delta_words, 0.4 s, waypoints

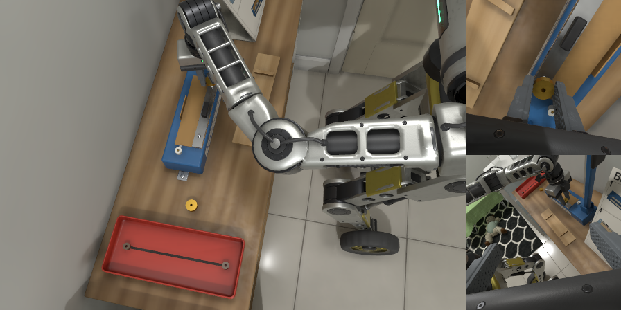R 139 441 786, -42 52 -75, -77 23 59, 110. L -98 761 505, 0 100 0, -100 0 -7, 25. Base. Camera 847, -6 92 38, 100 6 0

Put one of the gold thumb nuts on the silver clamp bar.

L down 13 close 4 B500500500
